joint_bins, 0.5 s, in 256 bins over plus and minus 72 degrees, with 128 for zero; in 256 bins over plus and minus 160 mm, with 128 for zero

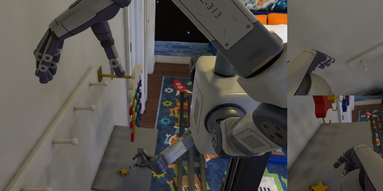R joints -14 9 -36 91 124 85 -15, 373 -216 78, 70 -13 -71, -20 -98 -1, 32, tips 15 15 124, 15 79 126, 7 44 74, -10 40 66, -21 39 59. L joints 0 136 43 73 125 -96 15, 413 369 921, 0 0 -100, -100 0 0, 96, tips 15 12 123, 21 -106 124, 4 -106 125, -13 -107 122, -28 -104 102. Torso joints 941. Base. Camera 310 763 1120, 1 -85 -53, -100 -1 0

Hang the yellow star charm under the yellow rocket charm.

137 122 133 118 144 133 109 83 128 128 128 128 128 128 128 128 128 128 128 128 128 128 128 128 128 128 128 128 128 128 255 128 128 128 128 128 128 128 128 128 128 128 128 128 128 128 128 128 128 128
